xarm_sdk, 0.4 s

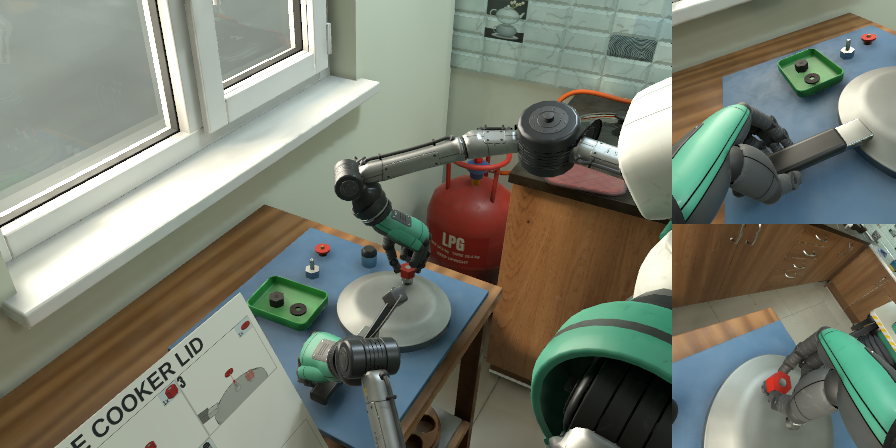R 517 -102 82, -1 -1 -100, -81 -58 1, 10, tips 15 30 124, 16 66 125, 6 45 62, -10 42 56, -22 42 51. L 477 145 45, 9 -40 -91, -99 -12 -4, 26, tips 15 -25 124, 22 -66 125, 4 -66 125, -12 -65 122, -27 -64 109. Base. Camera -2 690 819, 54 -62 -56, -76 -64 -3
right.set_servo_cartesian([517.4, -102.1, 81.6, 179.5, 0.0, -54.2])
right.set_gripper_position(86)
right.move_thumb(14.9, 30.4, 124.1)
right.move_index(15.6, 65.6, 125.2)
right.move_middle(6.4, 44.7, 62.4)
right.move_ring(-10.1, 42.3, 56.0)
right.move_little(-22.0, 42.0, 50.9)
left.set_servo_cartesian([476.8, 145.1, 44.7, -177.6, -24.2, -83.9])
left.set_gripper_position(231)
left.move_thumb(15.5, -24.9, 124.3)
left.move_index(21.6, -66.1, 125.4)
left.move_middle(4.4, -65.9, 125.1)
left.move_ring(-12.3, -65.4, 121.5)
left.move_little(-27.4, -64.4, 109.2)
base.move(0.0, 0.0, 0.0)

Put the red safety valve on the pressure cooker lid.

right.set_servo_cartesian([516.7, -102.3, 76.8, 179.5, 0.0, -54.2])
right.set_gripper_position(0)
right.move_thumb(16.9, 49.7, 118.0)
right.move_index(18.2, 46.8, 119.2)
right.move_middle(6.4, 44.7, 62.3)
right.move_ring(-10.6, 41.8, 56.7)
right.move_little(-21.6, 42.0, 50.7)
left.set_servo_cartesian([476.7, 145.2, 44.5, -177.6, -24.2, -83.9])
left.set_gripper_position(98)
left.move_thumb(15.4, -56.9, 112.3)
left.move_index(20.8, -50.0, 120.4)
left.move_middle(4.1, -58.2, 122.3)
left.move_ring(-11.8, -61.5, 120.1)
left.move_little(-27.4, -61.6, 108.4)
base.move(0.0, -0.1, 0.0)
